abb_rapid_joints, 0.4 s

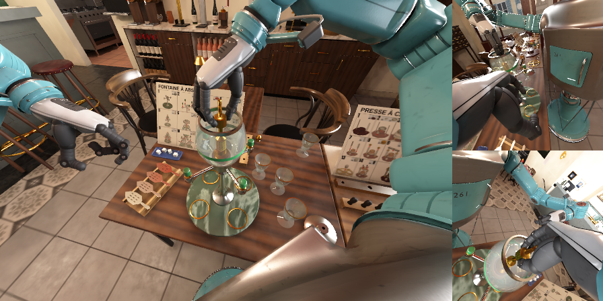R joints 124 56 -90 114 129 -70 -26, 393 -146 383, -1 1 -100, 7 100 1, 18, tips 14 30 124, 24 64 125, 6 63 124. L joints 81 20 -44 78 113 -115 -25, 420 105 327, -46 13 -88, 26 97 1, 34, tips 15 -13 111, 16 -81 111, 6 -43 74. Torso joints 279. Base. Camera 149 -36 573, 60 -30 -74, -45 -89 0
T_ROB_R: MoveAbsJ [124.4,55.7,-90.1,113.6,129.1,-69.6,-26.1], vmax, fine, tool0;
T_ROB_R: g_MoveTo 18.4;
T_ROB_R: Set_thumb [13.8,30.1,124.1];
T_ROB_R: Set_index [23.8,64.1,125.4];
T_ROB_R: Set_middle [6.5,62.9,124.5];
T_ROB_L: MoveAbsJ [81.4,20.0,-44.4,78.4,113.4,-115.2,-25.3], vmax, fine, tool0;
T_ROB_L: g_MoveTo 34.1;
T_ROB_L: Set_thumb [15.3,-13.1,110.7];
T_ROB_L: Set_index [15.7,-80.9,111.5];
T_ROB_L: Set_middle [6.2,-43.4,74.2];
Set_torso [279.4];
Set_base [0.0,0.0,0.0];

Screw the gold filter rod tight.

T_ROB_R: MoveAbsJ [139.8,57.4,-100.0,130.7,101.0,-64.7,40.8], vmax, fine, tool0;
T_ROB_R: g_MoveTo 3.4;
T_ROB_R: Set_thumb [17.8,49.1,118.1];
T_ROB_R: Set_index [22.0,53.3,121.9];
T_ROB_R: Set_middle [6.2,55.6,121.4];
T_ROB_L: MoveAbsJ [81.2,20.1,-44.4,78.3,113.3,-115.2,-25.6], vmax, fine, tool0;
T_ROB_L: Set_thumb [15.2,-13.1,110.7];
T_ROB_L: Set_index [15.6,-80.9,111.5];
T_ROB_L: Set_middle [6.2,-43.4,74.3];
Set_torso [280.8];
Set_base [0.0,0.2,0.0];
